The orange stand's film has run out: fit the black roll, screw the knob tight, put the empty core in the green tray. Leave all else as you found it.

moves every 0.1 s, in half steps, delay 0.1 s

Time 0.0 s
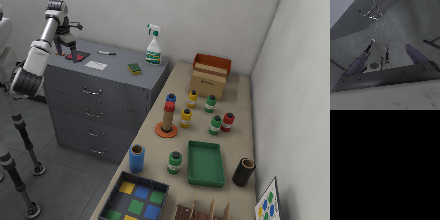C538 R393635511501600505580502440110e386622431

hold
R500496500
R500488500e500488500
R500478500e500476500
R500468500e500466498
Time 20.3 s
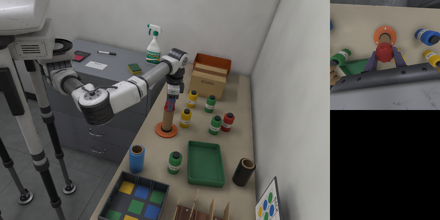C538 R521652451499600501490499599041e461608385

R502500502500436498500
R502500502500470498500
hold
hold
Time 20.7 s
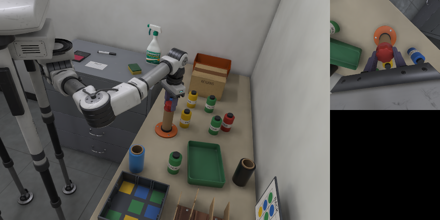C538 R521652451499600500446499584041e462610386

R502500502500500498513
hold
hold
hold
R500500500
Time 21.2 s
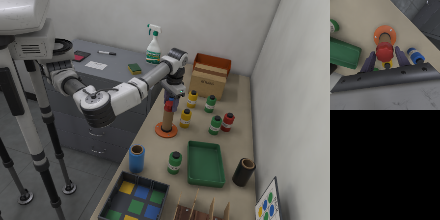C538 R522652451500600500445499584054e462610386

hold
R498500498500504500500
R500500500500528500500
R500500500500558500500
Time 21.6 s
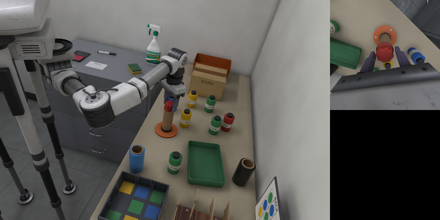C538 R521652451500600500448500585054e461610386

R500500500500586500500
R500500500500604498500
R500500500500610498500
R500500500500612500500
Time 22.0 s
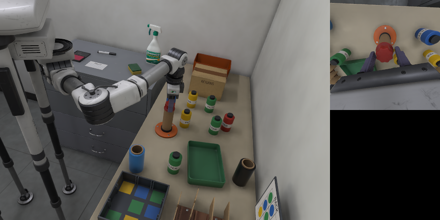C538 R521652451500600500511500599054e461607386

R500500500500614500500
R500500500500614498500
R500500500500612498500
R500500500502612498500
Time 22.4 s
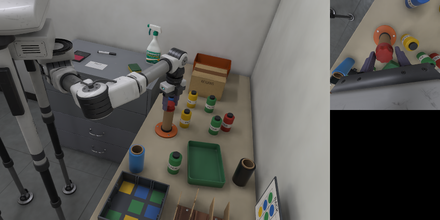C538 R521652451500600499581500559054e460602386

R500500500502614498500
R500498500500614498500
R500500500500612500500
R500500500502612500500
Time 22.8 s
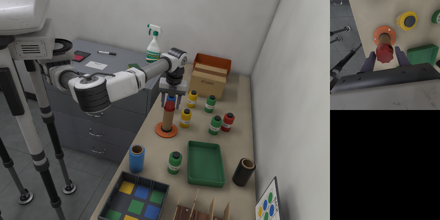C538 R521651451500600499598500481054e459597386

R500500498502614498500
R500500498500614498500
R500498500500612500500e497480507
R500500502500612500500e502504500
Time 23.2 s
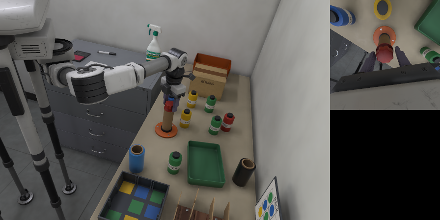C538 R521652451500600500552500414054e457591387

R500500500500612498500
R500500500500614498500e500504498
R500500500500614498500e502508498
R500502500502612500500
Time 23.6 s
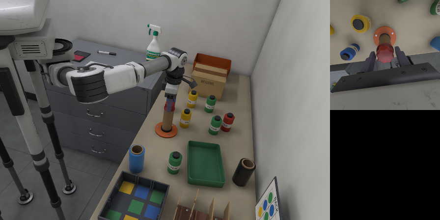C538 R521651451500600500472500404054e457591388

R500500500500612500500e500504498
R500498500500614498500e502504500
R500500500500614498500
R500500500500610500500e500500500
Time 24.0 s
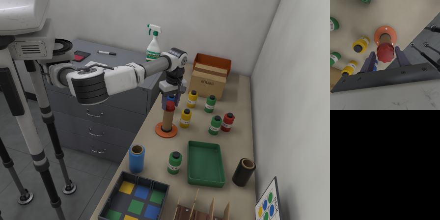C538 R521651451500600500410500456054e457592387

R500500500500594500500e502508498
R502502500502574500500
R500500500500544500500
hold
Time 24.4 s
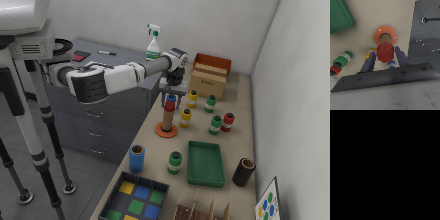C538 R521652451500600500402500518054e457591388

R500500500500502500500
R500500500500500500460
R500500500500500500460
R500500500500500500460
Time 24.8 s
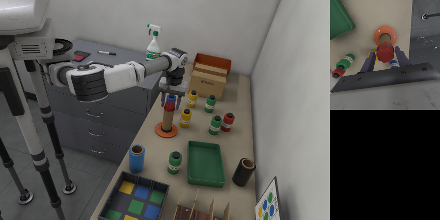C538 R521651451500600500402500521054e457590388

hold
R500500500500500500460
R502500500500500498490
R502500500500494498490
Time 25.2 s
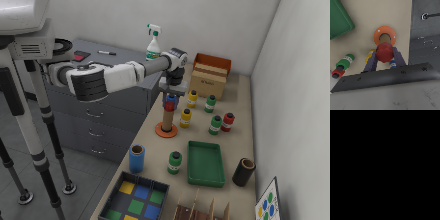C538 R521652451499600500402499521041e457590388

R502500500500470500490
R502500500500442500500
R502500500500414500500e507530493
R502500500500396500500
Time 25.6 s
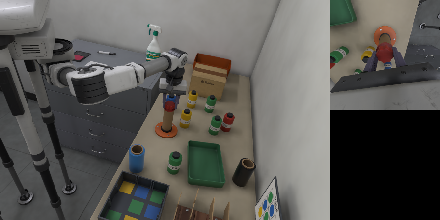C538 R521652451500600500400500492041e457591388

R502500500500388500500
R502500500500386500500
R502500502500386502500
R502500502500386502500
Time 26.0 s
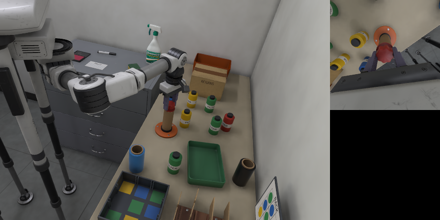C538 R521651451500600500437500422041e458598386

R502500502498384502500
R502500502498384502500
R502500502498386502500
R502500502498386502500e511528502
